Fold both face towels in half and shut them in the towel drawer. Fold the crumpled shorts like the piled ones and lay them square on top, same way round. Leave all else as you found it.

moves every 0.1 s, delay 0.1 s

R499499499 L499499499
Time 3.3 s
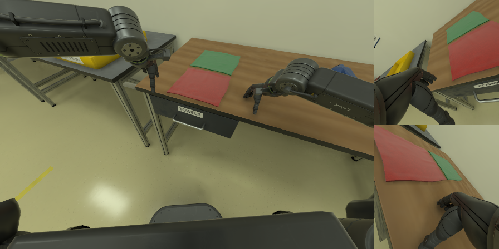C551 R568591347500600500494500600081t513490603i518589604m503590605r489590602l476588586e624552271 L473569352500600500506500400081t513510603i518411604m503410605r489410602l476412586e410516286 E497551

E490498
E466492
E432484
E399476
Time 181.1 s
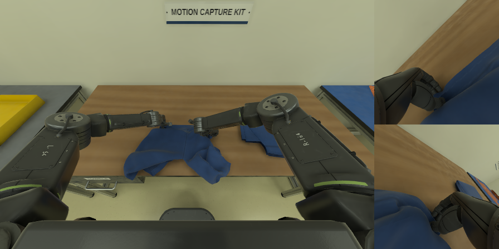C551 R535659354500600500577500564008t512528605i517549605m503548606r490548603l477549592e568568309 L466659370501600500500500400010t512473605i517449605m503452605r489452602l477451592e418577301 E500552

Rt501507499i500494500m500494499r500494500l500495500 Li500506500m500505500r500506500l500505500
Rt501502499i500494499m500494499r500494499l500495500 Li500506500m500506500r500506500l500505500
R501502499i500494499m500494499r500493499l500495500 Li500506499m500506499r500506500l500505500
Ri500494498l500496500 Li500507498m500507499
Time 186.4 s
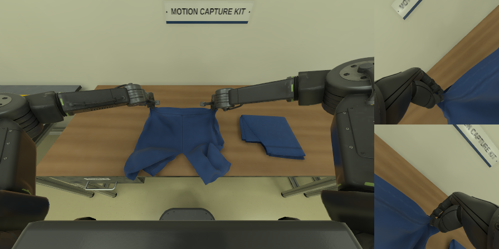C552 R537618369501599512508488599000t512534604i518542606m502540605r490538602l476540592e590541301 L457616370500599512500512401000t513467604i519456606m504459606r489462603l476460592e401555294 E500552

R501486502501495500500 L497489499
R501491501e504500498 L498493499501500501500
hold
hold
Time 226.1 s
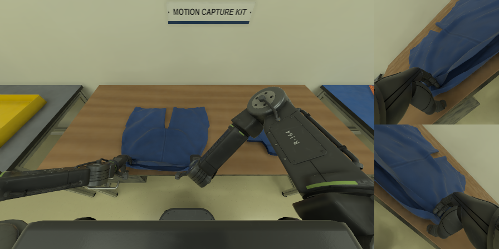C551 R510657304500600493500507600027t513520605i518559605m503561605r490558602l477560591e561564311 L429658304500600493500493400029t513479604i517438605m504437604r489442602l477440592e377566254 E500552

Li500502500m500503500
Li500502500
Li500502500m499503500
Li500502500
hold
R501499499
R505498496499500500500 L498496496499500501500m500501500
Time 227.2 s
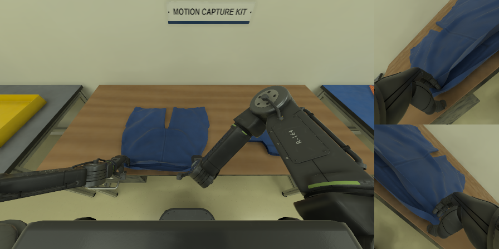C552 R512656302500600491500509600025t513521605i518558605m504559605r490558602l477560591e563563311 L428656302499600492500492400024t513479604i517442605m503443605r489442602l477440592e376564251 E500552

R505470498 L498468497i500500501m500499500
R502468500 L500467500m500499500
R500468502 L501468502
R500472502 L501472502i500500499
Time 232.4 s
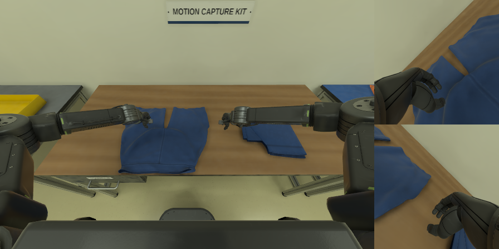C552 R556641358500600496500504600022t513522604i518557605m504556605r490557602l477559591e605556292 L448640359500600497500497400020t513476604i520444605m505444605r491466555l482467550e395565288 E500552

R510511546503500500500 L501513543503500500500
R507509538503500500500 L500512535
R504507529 L500510526502500501500
R502504517 L500506516
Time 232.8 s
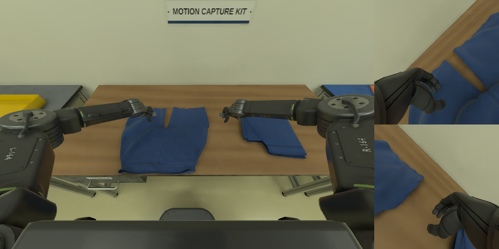C552 R560645373500600498500502600022t513522604i518557605m504556605r490557602l477559591e598559297 L448645373500600499500499400022t512478604i520443605m505443605r491466555l482467550e405568295 E500552

hold
L499500501
R499500499501500500500 L499499499501500500500
hold
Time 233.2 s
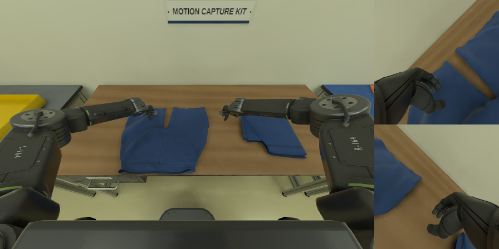C552 R560646376500600499500501600022t513522604i518557605m504556605r490557602l477559591e595561299 L448646377500600500500500400022t512478604i520443605m505443605r491466555l482467550e408570297 E500552

R499500499 L500500499
hold
hold
hold
R499499498
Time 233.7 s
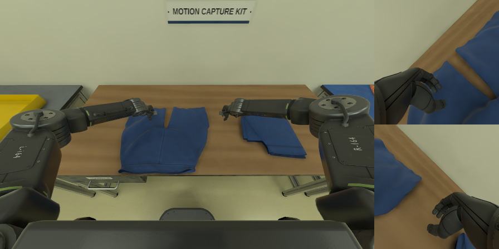C552 R560646376500600500500500600022t513522604i518557605m504556605r490557602l477559591e595561299 L448646377500600500500500400022t512478604i520443605m505443605r491466555l482467550e408570297 E500552

hold
R499499498
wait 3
B502503500
B510511500
B520522500
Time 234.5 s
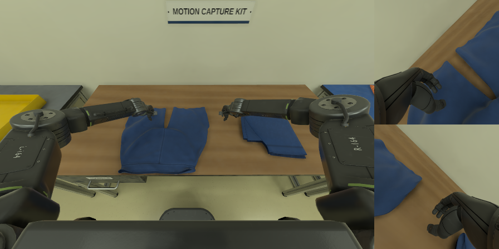C552 R559646376500600500500500600022t513522604i518557605m504556605r490557602l477559591e595561300 L448646377500600500500500400022t512478604i520443605m505443605r491466555l482467550e408570297 E500552

B529532500
B536539501
B540544501
B540544500
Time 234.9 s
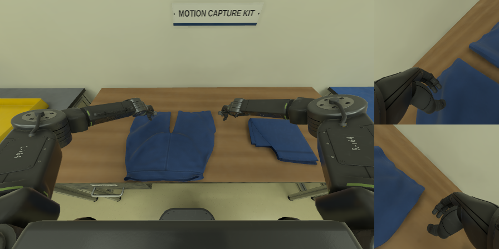C551 R559646377500600500500500600022t513522604i518557605m504556605r490557602l477559591e594561300 L447646377500600500500500400022t512478604i520443605m505443605r491466555l482467550e408570298 E500552

R501498497 L501497497 B537540500
B530533500
B521524500
B511513500
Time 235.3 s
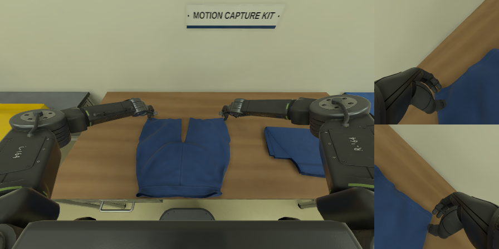C552 R560646376500600500500500600022t513522604i518557605m504556605r490557602l477559591e596561298 L448646376500600500500500400022t512478604i520443605m505443605r491466555l482467550e409570296 E500552

hold
hold
hold
hold
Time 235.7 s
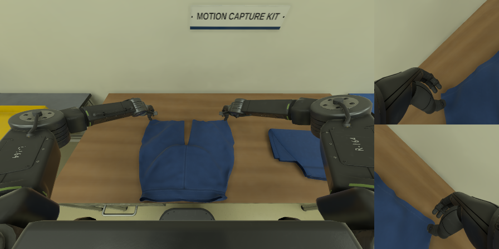C552 R560646376500600500500500600022t513522604i518557605m504556605r490557602l477559591e596561299 L448645376500600500500500400022t512478604i520443605m505443605r491466555l482467550e408570297 E500552

hold
hold
hold
hold
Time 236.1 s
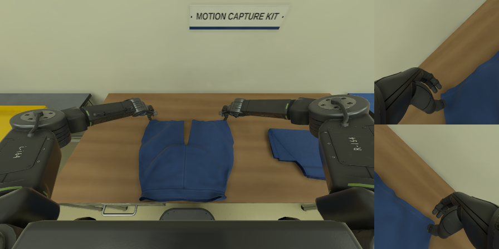C552 R560646376500600500500500600022t513522604i518557605m504556605r490557602l477559591e595561299 L448646376500600500500500400022t512478604i520443605m505443605r491466555l482467550e408570297 E500552

hold
hold
hold
R499507498 L500507498
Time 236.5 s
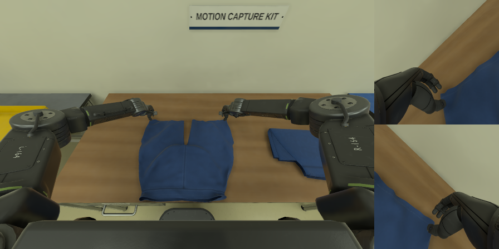C552 R559646376500600500500500600022t513522604i518557605m504556605r490557602l477559591e595561299 L448646377500600500500500400022t512478604i520443605m505443605r491466555l482467550e408570297 E500552

R499514496 L499514496
R499520495 L499520495
R499522495 L499523494
R499523495 L499523495
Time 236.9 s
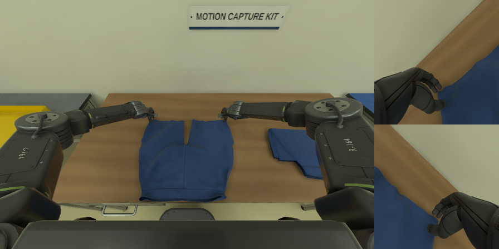C552 R559650376500600500500500600022t513522604i518557605m504556605r490557602l477559591e594564300 L448651376500600500500500400022t512478604i520443605m505443605r491466555l482467550e408572297 E500552

R498522496 L499522495
R499515496 L499515496
hold
R500502498
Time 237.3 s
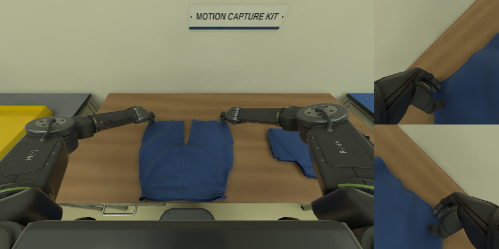C552 R559657374500600500500500600022t513522604i518557605m504556605r490557602l477559591e592568300 L447657375500600500500500400022t512478604i520443605m505443605r491466555l482467550e410576296 E500552

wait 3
L500500499
R500500499
L500501499
R500501499
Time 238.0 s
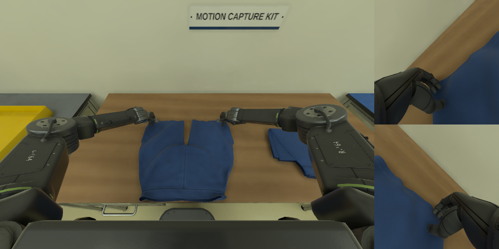C552 R559658374500600500500500600022t513522604i518557605m504556605r490557602l477559591e592569300 L447658375500600500500500400022t512478604i520443605m505443605r491466555l482467550e410577296 E500552

L500501498
Rt500500501 L500501498
hold
R500500498 L500501499
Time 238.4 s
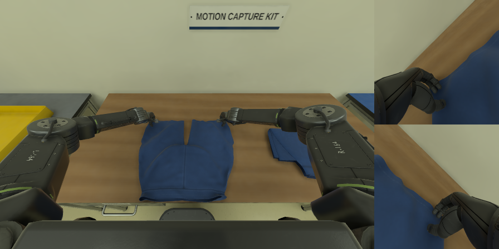C552 R559658375500600500500500600022t513522605i518557605m504556605r490557602l477559591e592569300 L447658374500600500500500400022t512478604i520443605m505443605r491466555l482467550e410577296 E500552

R500501498 L501501499
L501502499
R500501499
R500501499
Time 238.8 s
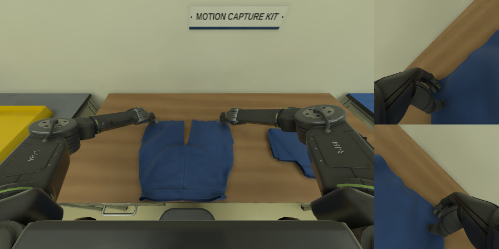C552 R559658374500600500500500600021t513522605i518557605m504556605r490557602l477559591e592570300 L448659375500600500500500400022t512478604i520443605m505443605r491466555l482467550e411577296 E500552

Rt500499499
hold
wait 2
Rm499501501
R502500499 L498500499
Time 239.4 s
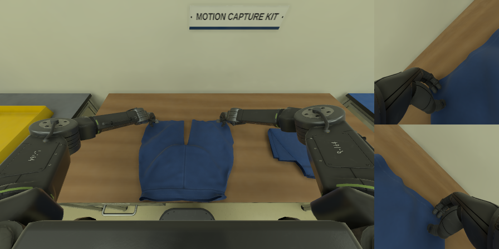C552 R559659375500600500500500600022t513522604i518556605m504556605r490557602l477559591e592570300 L448659375500600500500500400022t512478604i520443605m505443605r491466555l482467550e411578296 E500552

R503500499 L496500500t501501500
R506501500 L493500500
R507500500 L491500501
R508500500 L489500501
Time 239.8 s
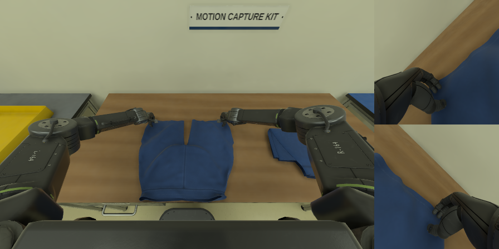C552 R560659375500600500500500600022t513522604i518556605m503556605r490557602l477559591e592570300 L446659375500600500500500400023t513478604i520443605m505443605r491466555l482467550e410578296 E500552

R509500500t500500501m501501500 L489500501
R509501501 L488501501t499500500i499501500
R509501501t499500501 L489501501i499501501
R509500501 L489500501
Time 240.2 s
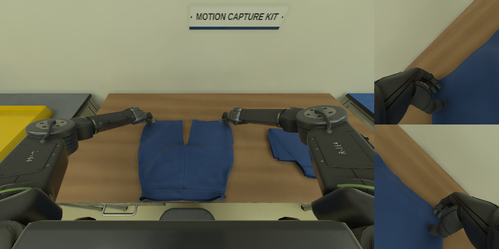C552 R563659375500600500500500600022t514522605i518556605m504556605r490557602l477559591e593570299 L443659376500600500500500400022t514479604i520444605m505444605r491466555l482467550e409577296 E500552

R508500501 L489500501
R508501501 L489501501500500500500t499499500
R507501500t498500499 L490501501i500499500
R507501500m499501501 L492501500
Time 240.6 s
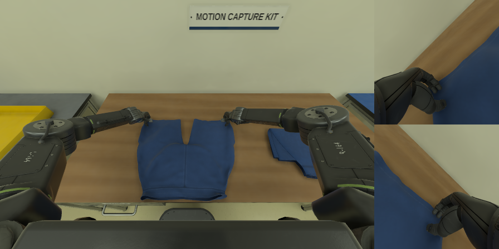C552 R565659376500600500500500600022t514521605i518556605m504556605r490557602l477559591e593569299 L439659377500600500500500400022t513478604i519445606m505444605r491466555l482467550e409577295 E500552

L494501500i500498500
Lt499499501
Rt498501500 Li501498500
R501500499
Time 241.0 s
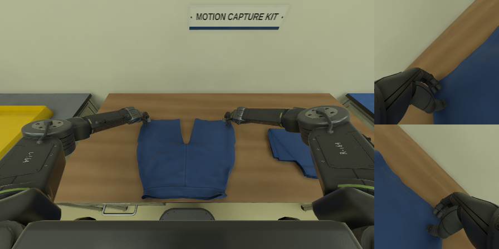C551 R566659376500600500500500600022t513521604i518556605m503556605r490557602l477559591e594569299 L437659377500600500500500400021t513478605i519444606m505444605r491466555l482467550e408577295 E500552

Rt498501500 L499501499t498500500
Lt498500499
Rt498501500
hold
R500498499t498495500i500507500m500508500r500505500l500505500 L500494499t498505499i500494499m500496500
R500494499t498490500i500512500m501513500r500509500l500508500 L499482498t498511499i499488499m500491500
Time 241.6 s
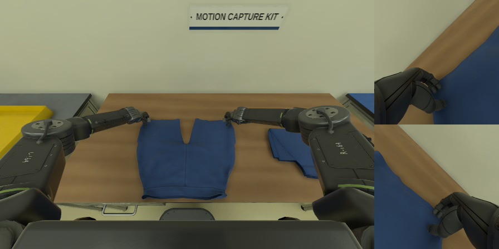C551 R567659376500600500500500600022t513522605i518557605m503557606r490557602l477559591e594569299 L437659377500600500500500400022t513478605i520443605m505443605r491466555l482467550e408577295 E500552

R500487499t498488499i499512499m501513499r500508500 L499469497t499512499i499488499
R500480498t499490499i500505500m500505499 L500459495t501506500i500495500
R499476497t501497500i500499500m500499500 L504460490500499500500i500501501
R499476497t502501500m500497500 L509467485500497500500t501499501
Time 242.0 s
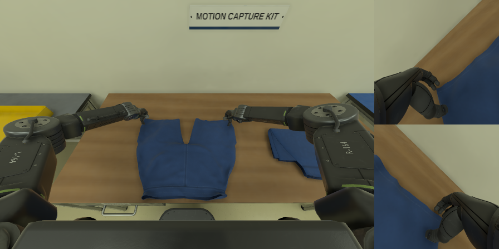C552 R567655376500600500500500600045t511510604i517568605m504569605r490566602l477567591e595567298 L437650376500600500500500400042t512488604i520432605m505435605r491466555l482467550e404573293 E500552

R500478497t502503500 L516476478499495500500e491488496
R500480498 L524482471499493500500e493491496
R500484497m500499500 L532486463499493500500e494495496
R501487497500499500500 L538488456500493499500e496498497
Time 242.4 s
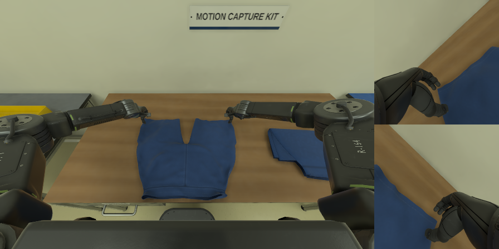C552 R567648375500600500500500600041t513513604i518566605m504566605r490566602l477567591e598562297 L442642369500600500506500400040t512487605i520435606m505435605r491466555l482467550e400568291 E500552

R502490496500498500500 L542490451500493500500
R503492495500497500500 L545492447500493500500
R504493494500497500500 L546494446499493500500
R506494492500496500500 L546495447499493499500e514508510
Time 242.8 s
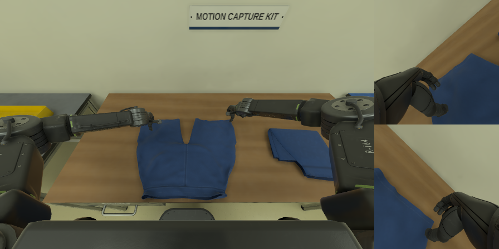C552 R567644375500600500498500600040t513513604i518566605m504565605r490566602l477567591e600560296 L456638353500600501514501401040t512487605i520435606m505435605r491466555l482467550e398568290 E500552

R509495490500496500500 L544497450499493499500e521501517
R510495488500496500500 L542498452499492500500e529490525
R512496487500496500500e515500488 L542500455499492500500e543472535
R514496486500496500500e516502486 L540501456499491500500e559453542
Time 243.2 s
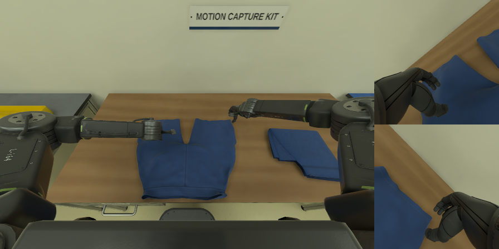C552 R570643372500600500494500600040t513513604i518566605m504565605r490566602l477567591e603558294 L470637337501600500523500403040t512487605i520435606m505435605r491466555l482467550e404569294 E500552

R516497484500496500500 L538502458499490500500e573445542
R517496483500496500500 L536502458500489501500e584446535
R518497481500496500500 L535502458500489502500e590457525
R518497480500496500500 L535504458500489502500e589467516
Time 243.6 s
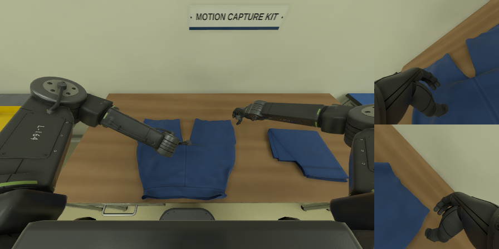C552 R575642367500600500489500599040t513513604i518566605m504565605r490566602l477567591e609558289 L483639323501600500533500406040t512487605i520435606m505435605r491466555l482467550e424555307 E500552

R519498480500496500500 L535505460499490501500e586476506
R518498480500496500500e516502480 L534506463499490501500e576485500
R516499482e515504481 L529506468499492500500e564494495
R513498485500498500500e511504485 L524505473500493500500e549497494
